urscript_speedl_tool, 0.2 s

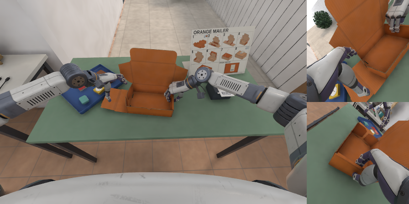R 108 570 420, -10 99 1, -99 -10 11, 14, tips 15 33 123, 23 61 124, 6 62 123, -10 43 56, -22 42 51. L -185 490 418, 20 98 -1, -51 9 -86, 96, tips 15 17 120, 21 -109 121, 4 -114 120, -12 -112 118, -28 -109 99. Base. Head 0 55. Camera 1404, 0 82 58, 100 0 0

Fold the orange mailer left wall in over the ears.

speedl(in_tool([-0.001, 0.004, -0.017, 0.00, 0.00, 0.00]), a=5) # right
rq_move(194) # right
set_thumb([0.000, -0.020, 0.006]) # right
set_index([0.000, 0.021, 0.005]) # right
set_middle([0.000, 0.021, 0.005]) # right
set_ring([0.000, -0.004, 0.021]) # right
set_little([-0.004, 0.000, 0.012]) # right
speedl(in_tool([-0.057, 0.021, -0.028, -0.17, 0.05, 0.67]), a=5) # left
rq_move(0) # left
set_thumb([0.000, 0.037, -0.008]) # left
set_index([0.000, -0.019, -0.003]) # left
set_middle([0.000, 0.005, 0.012]) # left
set_ring([0.000, 0.006, 0.010]) # left
set_little([0.000, 0.010, 0.008]) # left
set_base([0.000, 0.000, 0.00])
set_head([0.00, 0.00])
